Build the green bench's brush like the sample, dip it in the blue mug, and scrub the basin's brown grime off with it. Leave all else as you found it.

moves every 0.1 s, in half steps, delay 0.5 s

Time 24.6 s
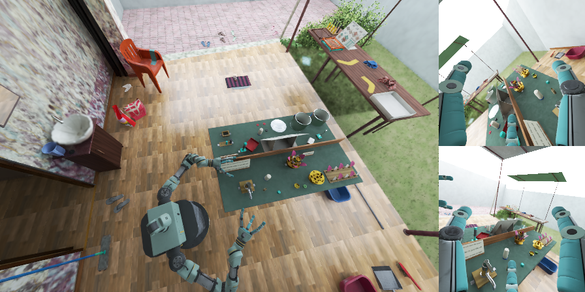C564 R564762247550487586584530455142t500418647i571541647m429541647e525806135 L532761333600505495494518402142t500582647i571459647m429459647e441813359

B506449519
B505455517
B504462515
B504470512
B503477509
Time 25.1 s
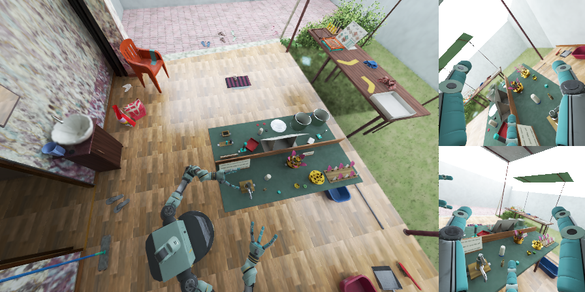C564 R577762231543487589588531462142t500418647i571541647m429541647e544806119 L538760315600505503502519402142t500582647i571459647m429459647e444813338

B501485506
B501492503
B504495502
B510490504
B519481508
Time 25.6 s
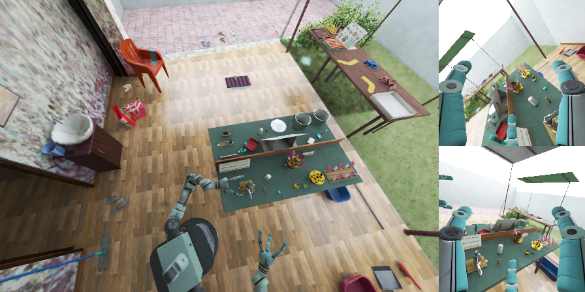C564 R587762221538487592590531468142t500418647i571541647m429541647e561806108 L543760303599505509508519402142t500582647i571459647m429459647e448813320

B529471511
B537464514
B543458516
B547454518
B549452519
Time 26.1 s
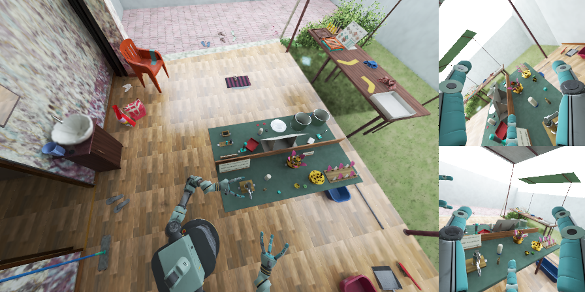C564 R590761221536487592590530469142t500418647i571541647m429541647e570806106 L545760302599504511510518402142t500582647i571459647m429459647e453813316

B549453520
B547455519
B543458517
B538462514
B531469511
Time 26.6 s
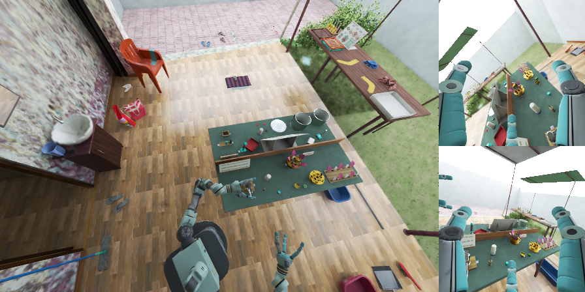C564 R618763222531487594592531474142t500418647i571541647m429541647e603806106 L568760300599505516515518403142t500582647i571459647m429459647e474813309

B524477508
B514487506
B506495503
B505498500
B511495499
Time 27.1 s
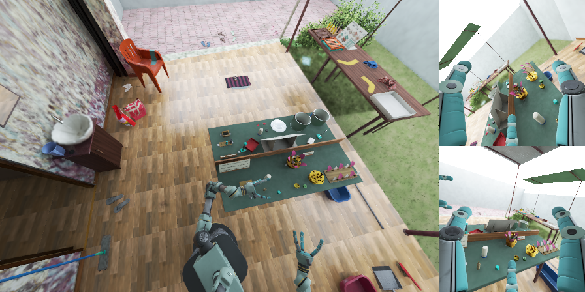C564 R643762224526487596593531479142t500418647i571541647m429541647e631806108 L589760299597505522520519404142t500582647i571459647m429459647e492813304

B520491500
B528487500
B535484500
B541481499
B545480500
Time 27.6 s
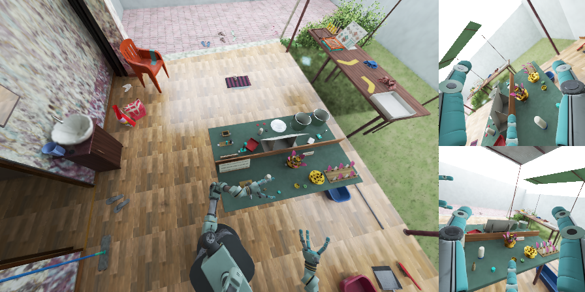C564 R649761226524486596594530481142t500418647i571541647m429541647e643806110 L594760301597504523522518404142t500582647i571459647m429459647e501813304

B549478500
B552477500
B555475499
B556475499
B556475499
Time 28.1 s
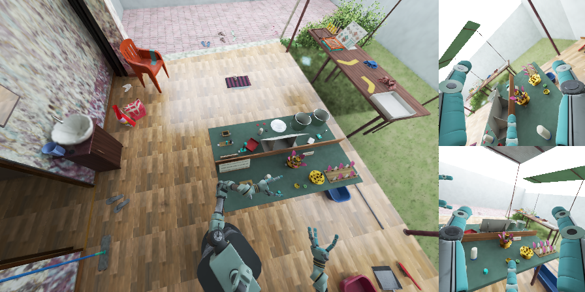C564 R669763231524487596593531481142t500418647i571541647m429541647e662806115 L615761305597505523522518404142t500582647i571459647m429459647e521813308

B554476500
B552477500
B548478500
B544480499
B539482499
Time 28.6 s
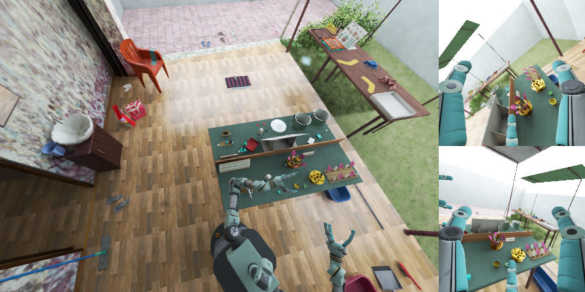C564 R698762237524487596593531481142t500418647i571541647m429541647e691806121 L643760312597505523522518404142t500582647i571459647m429459647e550813315

B533485499
B526488500
B518492500
B511496500
hold
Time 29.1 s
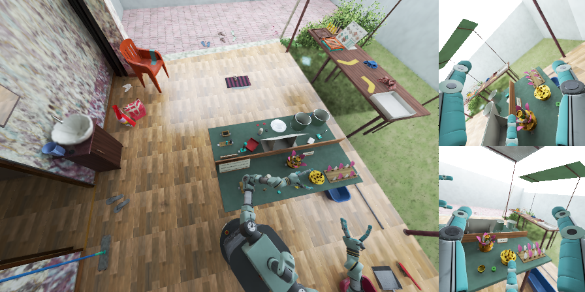C564 R723762243524487596593531481142t500418647i571541647m429541647e713806126 L668760317597505523522518404142t500582647i571459647m429459647e571813320

hold
hold
hold
hold
R503500500t500502500i498499500m502499500 L497524498493494510500t500497500i498501500m502501500
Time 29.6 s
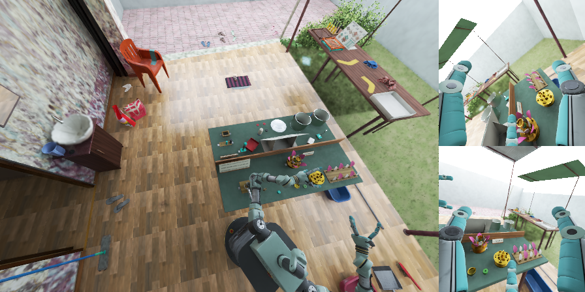C564 R736762246525487596593531480142t500418647i571541647m429541647e726806129 L681760320597505523522519404142t500582647i571459647m429459647e584813324

Rt500511500i491495500m509495500 L486550492483488520500t500489500i490506500m510506500
Rt500512500i490494500m510494500 L474578489474480530500t500488500i490506500m510506500
Rt500510500i491495500m509495500 L470594486469478537500t500490500i490505500m509505500
Rt500507499i491495499m509495499 L470604486466474542500t500493500i491505500m509505500
Rt500506500i491495500m509495500 L473608486464474543500t500495500i490506500m510506500e481450509
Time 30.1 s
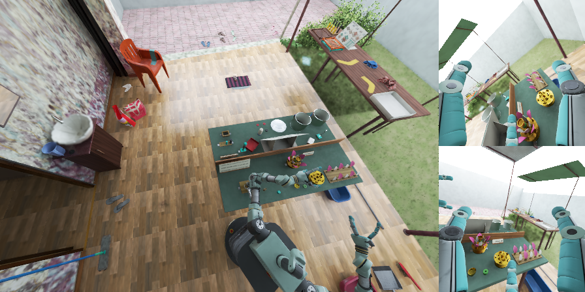C564 R735762246525487596593530480142t500418647i571541647m429541647e725806129 L680760320597505523522518404142t500582647i571459647m429459647e584813324

Rt500505500i490494500m509494500 L474608489463474545500t500495500i491506500m509505500e481442509
Rt500506500i490494500m510494500 L472610488463474545500t500494500i491506500m509505500e481444509
Rt500507500i490494500m510494500 L471608489463474545500t500493500i490506500m510506500e497456505
Rt500508500i490494500m510494500 L471610489464474543500t500492500i490505500m510506500e506470502
Rt500508500i490494500m510494500 L473608490464474543500t500492500i490505500m510506500
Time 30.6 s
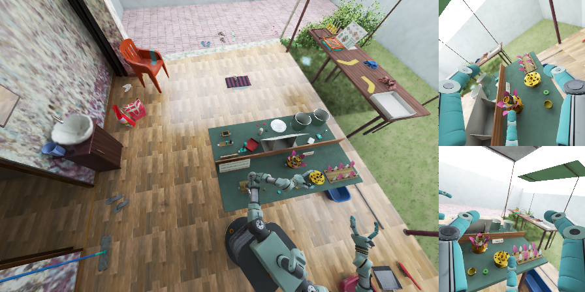C564 R735762246525487596593530480118t500432647i558533647m442533647e726806129 L676778319590531532532507405118t500567647i558466647m442466647e580809325

Rt500508500i490494500m510494500 L474610489464474543500t500492500i490506500m510506500
Rt500508500i490494500m511494500 L475612487463476545500t500492500i496503500m504502500e526502498
Rt500509500i495497500m505498500 L475612490464474543500t500491500i495503500m505503500
Rt500512500i495497500m505498500 L474610492464474543500t500489500
Rt500512500 L474610492464474543500t500497500i494503499m506503499
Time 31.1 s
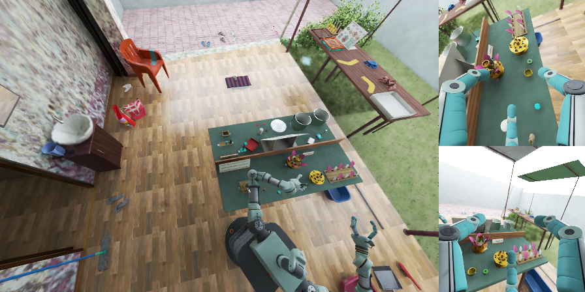C564 R735762246525487596593530480085t500444647i541524647m458524647e726806129 L669807317563570534552495415085t500556647i542476647m458476647e578797327

Rt500503499i494496498m506496498 L474608492463474542500t500486496i480511493m520512493
Rt500512496i482490493m518489493 L476604493467476540500t500497499i497502499m503502499
Rt500503499i497498499m503498499 L480586493473480532500t500486497i489506496m511506496
Rt500511498i491495497m509495497 L485564494480486525500t500502502i510494503m490494503
Rt500498502i510506503m490506503 L491534496
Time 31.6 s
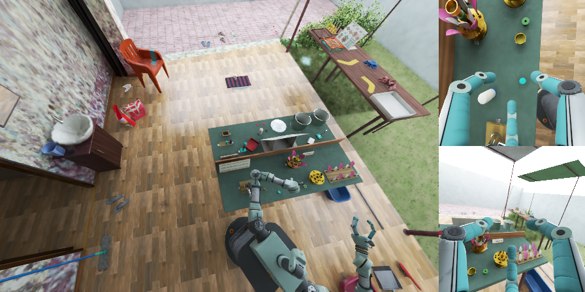C564 R735762246525487596593530480062t500457647i532518647m468519647e726806129 L663830315532592522568494427065t500544647i534481647m466480647e582798326

Rt500497502i509505503
Rm491505503 L497500498500500500500
hold
hold
hold
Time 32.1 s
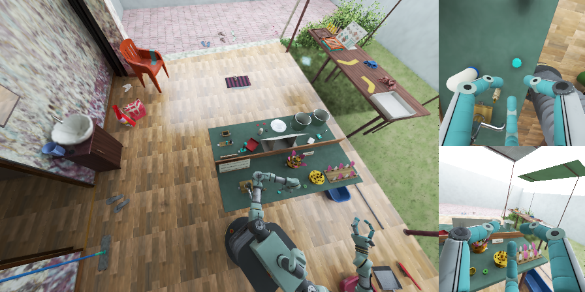C564 R735762246525487596593530480034t500471645i520511643m480512644e725806129 L658853313501600501581500442045t500533646i525485645m475485645e589806324

hold
R496496499
R494494498
hold
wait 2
L505526496t500495500i497502500m504502500
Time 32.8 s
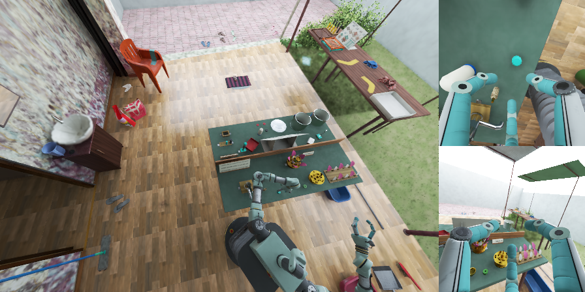C564 R735762246525487596593530480052t500466647i529517647m471517647e725806129 L657854312500600500582500442057t500537647i532481647m468482647e589806324

L513558495i496503500
L521594491t500498500i499501500m501501500
L521606491500498500500t500493498i492505498m508505498e522570479
L517604493t500499500i498501500m502501500e519572477
L509594494t500495499i494503499m506503499
L505576496t500502501i502499501m498499501
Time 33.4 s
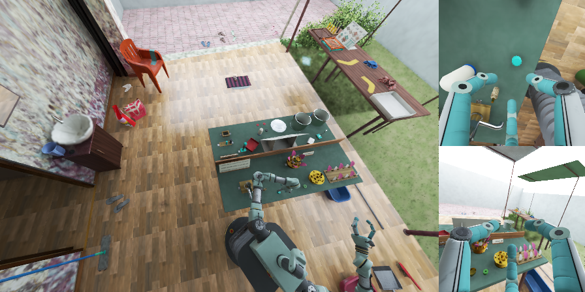C564 R735762246525487596593530480052t500466647i529517647m471517647e726806129 L657855312500600500582500442056t500536647i531482647m469482647e589807324

L500562497
L498536499
hold
L498500499
hold
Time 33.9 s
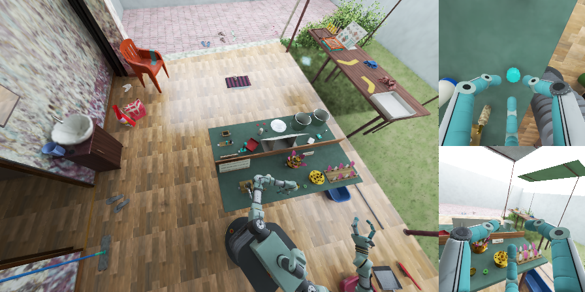C564 R735762246525487596593530480052t500466647i529517647m471517647e726806129 L662879311499600500582500443041t500529646i525486646m475486646e592823319

hold
L500502497t500495500i496502500m504502500
L500508497t500494500
Lt500494500i496502500m504502500
L498498499t500494500i496502500m504503500e506492502
L498472499t500494500i496502500m504503500e507476507
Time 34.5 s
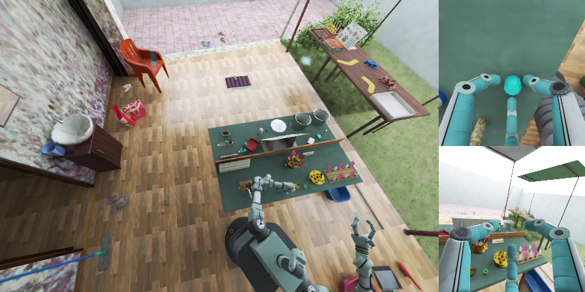C564 R735762246525487596593530480052t500466647i529517647m471517647e726806129 L662885311500600500582500443046t500531647i527485647m473485647e592825318

L498442499t500494500i496502500m504503500e508458513
L498410499t500499500i496503500m501500500
L498386499i496503500
R497498498 L498372499500502500500t500498499i499500500m502501499
L497368498501504498500t500484493i485508492m518511491
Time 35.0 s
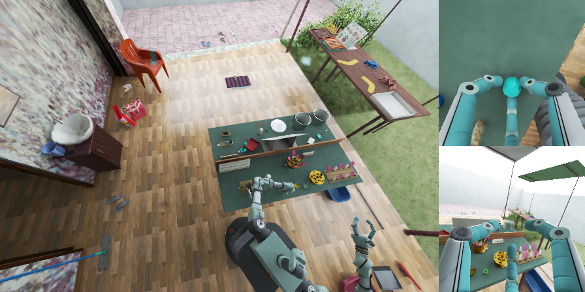C564 R735762246525487596593530480052t500466647i529517647m471517647e726806129 L662887310500600500582500443033t500523647i522487647m478487647e592826318

L493366495503508495500t500474487i473515482m530518482
L492364494509510491500t500474486i471517479m531518479
L489362492512516486500t500476486i472517480e491426509
L486360488517522483500m530519480e484428508
L483360486522528476500e477430505
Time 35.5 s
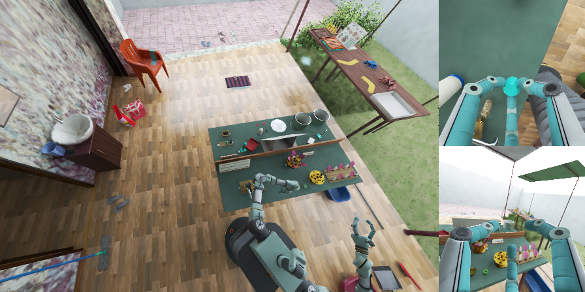C564 R735762246525487596593530480052t500466647i529517647m471517647e726806129 L662865310500600500582500442028t500521647i519489647m479488647e593813322

L480364483526532474500t500477487e467432506
L477372484527534472500
L479382485526534474500
L482406487521528478500
L487432491516520484500
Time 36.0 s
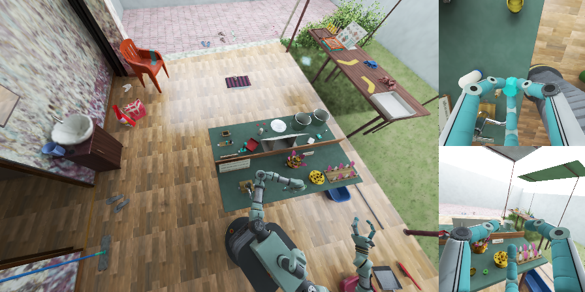C564 R735762246525487596593530480052t500466647i529517647m471517647e725806129 L661832309512599510573498431024t500517646i517489646m481488646e589792325

L493462495
L497484498502504497500
hold
L498498499
hold
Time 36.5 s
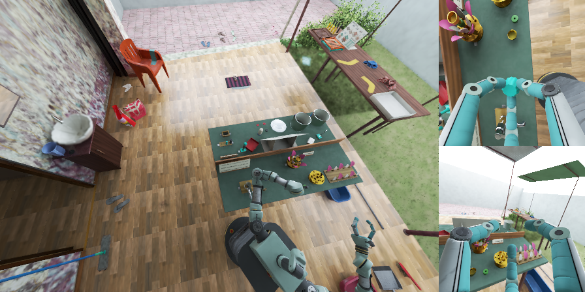C564 R735762246525487596593530480052t500466647i529517647m471517647e726806129 L657808306534591522555500416024t500517646i517489646m481488646e581781326

L498502499
L501522498499494504500
L506552502499488509500
L509586504498480513500
L513612506496474517500
L514630508496468519500e546564498
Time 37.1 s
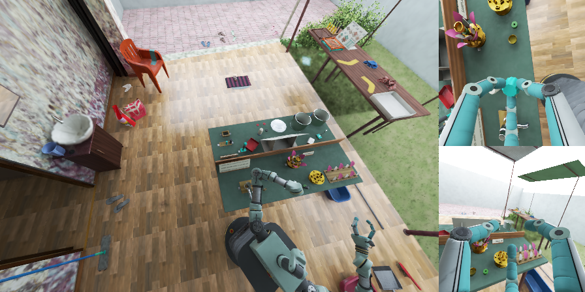C564 R735762246525487596593530480052t500466647i529517647m471517647e726806129 L657806306536591522553500415024t500517646i517489646m481488646e580780326

L516638509495468521500e551562494
L514640508496468519500e551562490
L514636508497470518500m529520479e547548489
L511634505497474515500t500474484i469518476m532522475e544552487
L508630506498478513500t500471482i466520472m536523471e536556487
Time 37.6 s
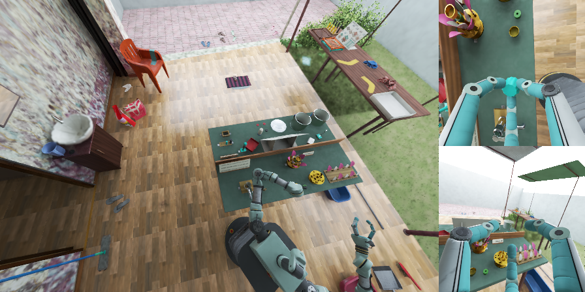C564 R735762246525487596593530480052t500466647i529517647m471517647e726806129 L659819307527593524561503421024t500517646i517489646m481488646e584785326

L505622503499486509500t500468479i463522468m539524467e529556486
L503618502498490506500i464522469e522558486
L500610500e515560486
L498598499t500471481i467521472m537523470e511550488
L498576499t500470481i466521471m538523469e509532491
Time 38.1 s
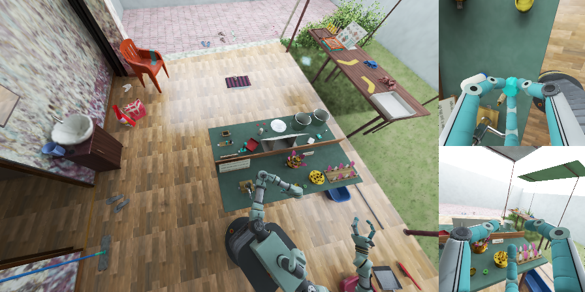C564 R735762246525487596593530480052t500466647i529517647m471517647e726806129 L662851309506597525577511438024t500518646i517489646m480488646e594797324

L497552500501500498500t500475485i471519478m533520476
L498532499t500477487i474517481m530519479
L497522498
L498512499
hold
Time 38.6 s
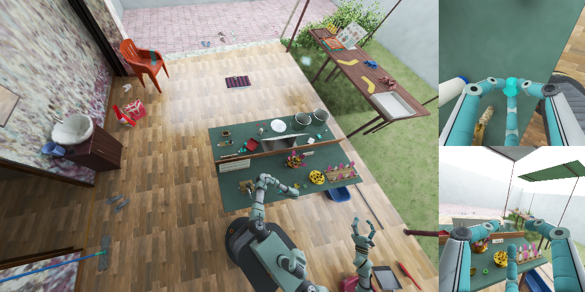C564 R735762246525487596593530480052t500466647i529517647m471517647e726806129 L663877309499597524581515444023t500517646i516489645m480489646e598810321

hold
hold
hold
hold
L499498502
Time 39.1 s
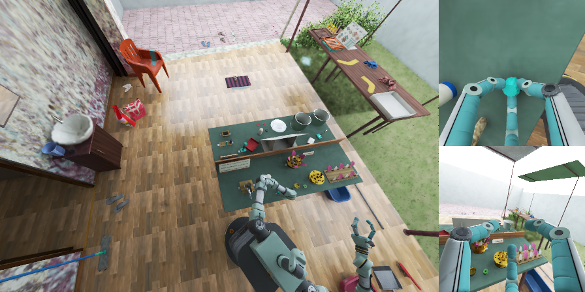C564 R735762246525487596593530480052t500466647i529517647m471517647e726806129 L663886310499597524581515444024t500518646i516489645m480489646e599813320

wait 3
Lt500482491i480514487m524514486
L499496502t500494498i493505497m509505497
Lt500501500i500499500m499500500
L499496502498500499500t500502500i501499500m498499500
L499498502491500499500t500503499i502498499m497499499
L498498503481500499500t500503499i503498499m497498499
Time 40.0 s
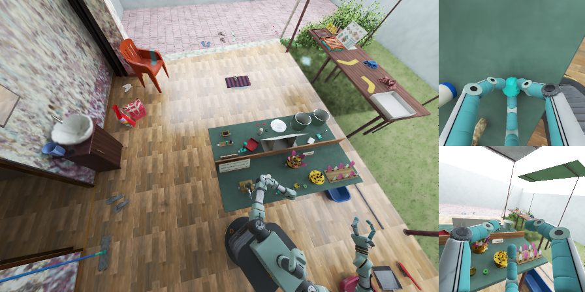C564 R735762246525487596593530480052t500466647i529517647m471517647e726806129 L663886310500597524582515444024t500518646i516489645m480489646e599813320

L497498505471500499500t500509500i508496500m494496500
L495498507468500500500i506497501m496498500
L497500505471500499500m499499500
L498500503478500499500i502500501
L499498502
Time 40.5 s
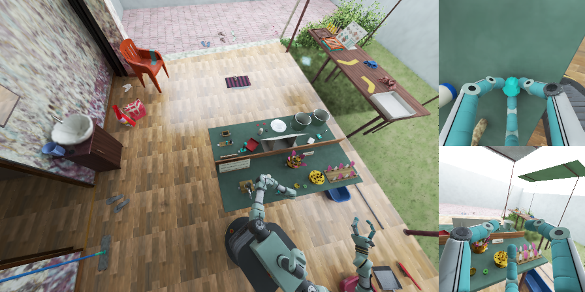C564 R735762246525487596593530480052t500466647i529517647m471517647e726806129 L663886310500598522582513444031t500521646i519488646m477487646e598813320

L497498500496500499500
L498496499498500499500
hold
hold
Lt500496500i496502500m503502500
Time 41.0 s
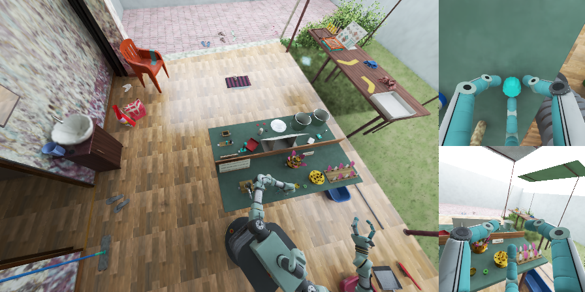C564 R735762246525487596593530480052t500466647i529517647m471517647e726806129 L663887311500600501582501442044t500530647i526485647m474485646e594815321

Lt500495500
Lt500495500i495503500m504502500
Lt500495500i495503500m504502500
Lt500495500i496503500
Lt500495500i495503500m504502500
Lt500497500i495503500m504502500
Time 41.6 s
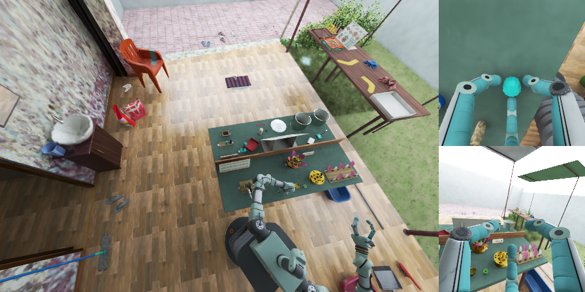C564 R735762246525487596593530480052t500466647i529517647m471517647e726806129 L663886311500600500582500442040t500528647i524486647m475486646e594815321

Lt500494497i492505496m507505497
Lt500481490i476514485m523514486
Lt500470482i465520471m535520473
L498494499t500468479i462522467m538522468
L498472499i463522468m538521470
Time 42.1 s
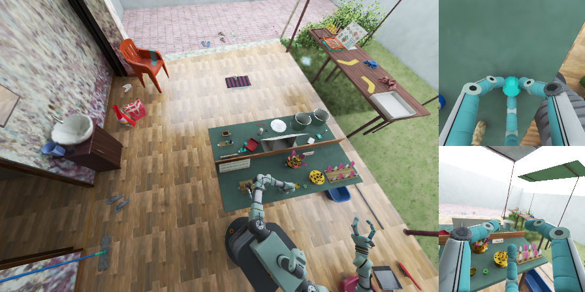C564 R735762246525487596593530480052t500466647i529517647m471517647e726806129 L663886311500600500582500442029t500521647i519489647m479488647e594815321

L498444499t500469480
L497410500
L497388498
L497372498
L495368497503502500500
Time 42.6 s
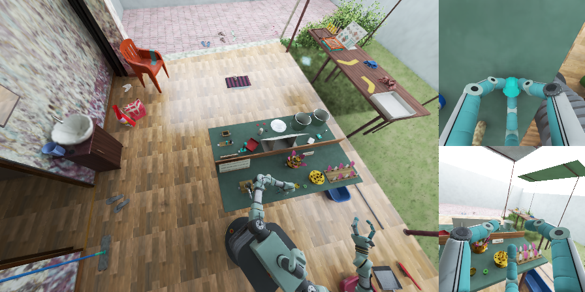C564 R735762246525487596593530480052t500466647i529517647m471517647e726806129 L663886311500600500582500442024t500519645i516490646m481489645e594815321

L493366495506508495500
L493366493509512491500
L488362489512518486500
L485362487517522483500
L482362485523528477500
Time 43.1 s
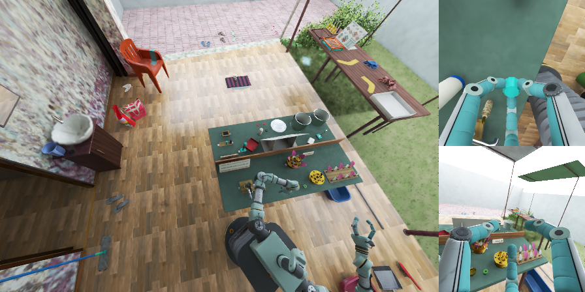C564 R735762246525487596593530480052t500466647i529517647m471517647e726806129 L663865311501600500582500442024t500519645i516490646m481489645e593804324

L479364481526532474500
L478372482527534472500e457448499
L478384482526532474500
L483408486519526479500
L488432489513520485500
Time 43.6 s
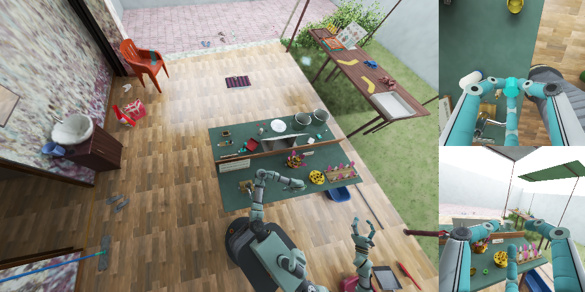C564 R735762246525487596593530480052t500466647i529517647m471517647e726806129 L661835309511599509574498433024t500519645i516490646m481489645e589786325

L492462494509512491500
hold
hold
hold
hold
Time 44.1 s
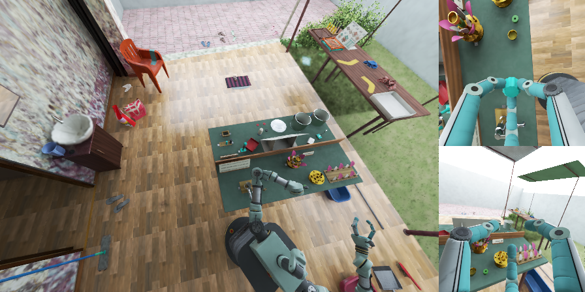C564 R735762246525487596593530480052t500466647i529517647m471517647e725806129 L658809306533592522556500417024t500519645i516490646m481489645e579774325

B496502499
B489504498
B481508497
B473511496
B465515494
B457517492
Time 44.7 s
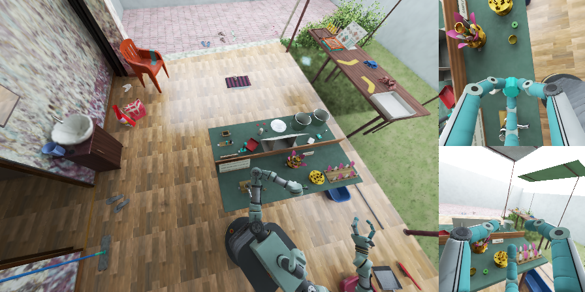C564 R735762246525487596593531480052t500466647i529517647m471517647e725806129 L657806306536590523553501415024t500519645i516490646m481489645e576772325

B451520491
Lt500470482i464523468m538522469 B446522491
L498498499 B441525490
B437526489
B434528488
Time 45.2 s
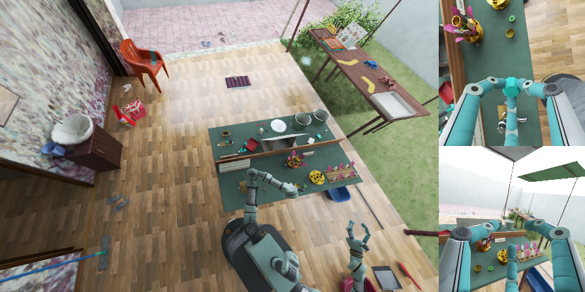C564 R723762240526487596593530479052t500466647i529517647m471517647e714806124 L646806301536590523552501414024t500519645i516490646m481489645e567772322

B432528488
B430529488
B430529488
B431529488
B432528488
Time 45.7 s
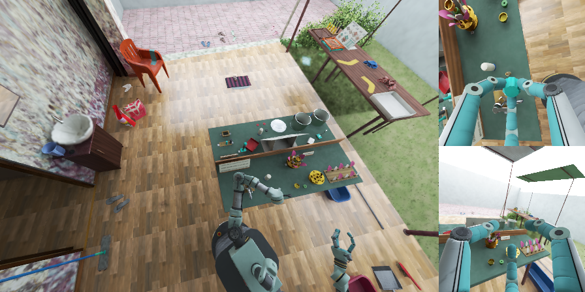C564 R691762226530487595592530475052t500466647i529517647m471517647e675806110 L617806290537590521548501412024t500519645i517490646m481489645e537772314

B435527489
B439526489
B443524490
B448521491
B454518493
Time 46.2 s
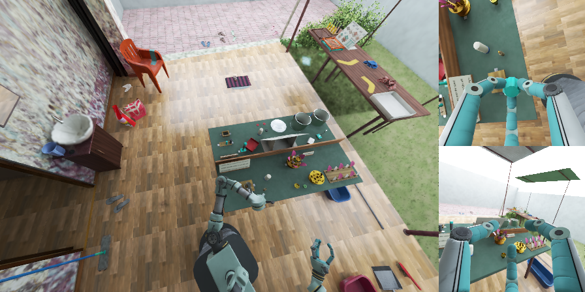C564 R655762213534487593591530471052t500466647i529517647m471517647e635806098 L584806280538590519544500410024t500519645i517490646m481489645e506772307

B461516493
B469513494
B477510495
B485506498
B492503499
